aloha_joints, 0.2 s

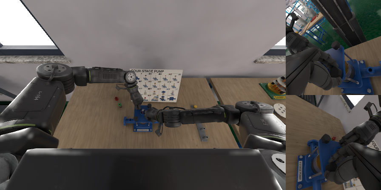R joints 52 46 -97 136 18 -62 53, 311 -43 1026, -1 -1 -100, 66 75 -2, 21, tips 16 24 104, 20 56 105, 4 58 105, -8 33 49, -18 34 44. L joints 80 24 -110 86 121 -67 -103, 401 44 1025, 1 -1 -100, 88 47 0, 21, tips 12 -23 104, 20 -56 105, 5 -57 105, -8 -35 48, -18 -34 44. Torso joints 933. Base. Head 0 57. Camera 124 0 1589, 54 0 -84, 0 -100 0
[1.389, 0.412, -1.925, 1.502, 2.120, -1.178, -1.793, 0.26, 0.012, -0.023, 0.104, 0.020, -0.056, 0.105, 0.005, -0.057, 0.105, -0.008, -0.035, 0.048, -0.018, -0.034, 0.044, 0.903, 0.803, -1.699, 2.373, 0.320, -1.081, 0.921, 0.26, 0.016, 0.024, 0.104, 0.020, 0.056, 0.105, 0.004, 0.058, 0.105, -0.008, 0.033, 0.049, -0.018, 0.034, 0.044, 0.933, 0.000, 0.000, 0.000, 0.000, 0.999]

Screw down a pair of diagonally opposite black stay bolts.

[1.427, 0.329, -1.979, 1.441, 2.151, -1.278, -1.970, 0.07, 0.013, -0.037, 0.100, 0.019, -0.049, 0.103, 0.005, -0.048, 0.102, -0.009, -0.036, 0.047, -0.018, -0.034, 0.043, 0.813, 0.758, -1.662, 2.400, 0.164, -1.283, 1.148, 0.07, 0.015, 0.031, 0.102, 0.019, 0.049, 0.103, 0.004, 0.050, 0.102, -0.009, 0.034, 0.048, -0.018, 0.035, 0.043, 0.934, 0.000, 0.000, 0.000, -0.001, 0.999]
